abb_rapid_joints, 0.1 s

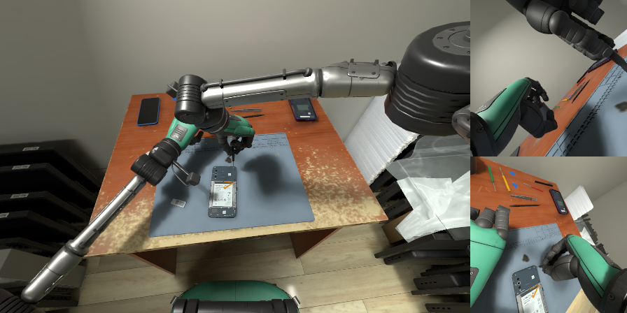R joints 101 9 -105 91 70 -100 129, 480 9 848, -12 1 -99, 67 -74 -9, 0, tips 13 38 125, 21 48 122, 4 54 123, -9 33 67, -19 34 62. L joints 15 30 -27 103 -3 -7 23, 590 99 824, 73 -26 -63, -52 38 -76, 10, tips 17 -29 107, 18 -65 108, 6 -43 74, -10 -40 66, -21 -40 60. Torso joints 217. Base. Head 0 44. Camera 148 0 1258, 60 0 -80, 0 -100 0
T_ROB_R: MoveAbsJ [100.6,8.5,-104.7,90.8,69.5,-99.6,128.8], vmax, fine, tool0;
T_ROB_R: g_MoveTo 0.0;
T_ROB_R: Set_thumb [13.2,38.0,124.6];
T_ROB_R: Set_index [20.6,48.1,122.5];
T_ROB_R: Set_middle [4.1,53.7,122.6];
T_ROB_R: Set_ring [-8.8,32.6,67.3];
T_ROB_R: Set_little [-19.3,34.1,62.3];
T_ROB_L: MoveAbsJ [14.8,29.6,-27.1,102.8,-2.6,-7.3,23.3], vmax, fine, tool0;
T_ROB_L: g_MoveTo 10.4;
T_ROB_L: Set_thumb [17.3,-28.9,106.6];
T_ROB_L: Set_index [17.7,-65.4,108.1];
T_ROB_L: Set_middle [5.9,-43.2,73.9];
T_ROB_L: Set_ring [-9.7,-39.9,65.8];
T_ROB_L: Set_little [-20.9,-39.5,59.5];
Set_torso [216.8];
Set_base [0.0,0.0,0.0];
Set_head [0.1,43.9];

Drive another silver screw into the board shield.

T_ROB_R: MoveAbsJ [103.1,15.6,-107.1,102.5,60.2,-87.2,108.5], vmax, fine, tool0;
T_ROB_R: g_MoveTo 0.4;
T_ROB_R: Set_thumb [11.0,46.1,121.7];
T_ROB_R: Set_index [20.3,46.6,122.0];
T_ROB_R: Set_middle [4.7,49.0,120.3];
T_ROB_R: Set_ring [-9.0,32.6,66.8];
T_ROB_R: Set_little [-18.3,34.2,62.6];
T_ROB_L: g_MoveTo 10.3;
T_ROB_L: Set_thumb [17.3,-28.4,106.8];
T_ROB_L: Set_index [17.8,-64.7,108.0];
T_ROB_L: Set_middle [5.8,-43.3,74.1];
T_ROB_L: Set_ring [-9.7,-40.3,65.1];
T_ROB_L: Set_little [-20.7,-39.5,59.7];
Set_base [0.0,0.1,0.0];
Set_head [0.2,43.9];
